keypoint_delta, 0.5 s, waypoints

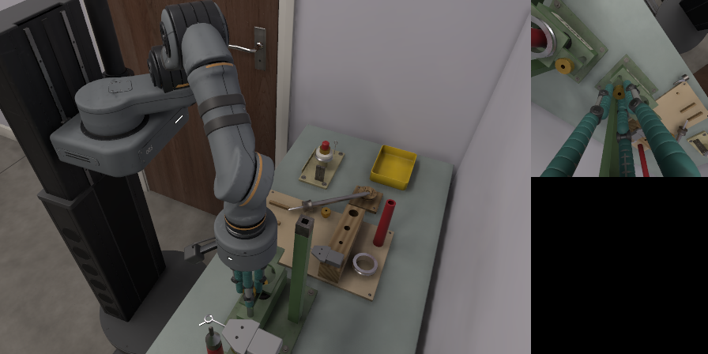R -30 667 394, 0 100 -1, -88 0 47, 24. Base. Camera 805, 0 68 73, 100 0 0

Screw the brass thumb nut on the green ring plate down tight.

R500499499463500486541500515 B500500500
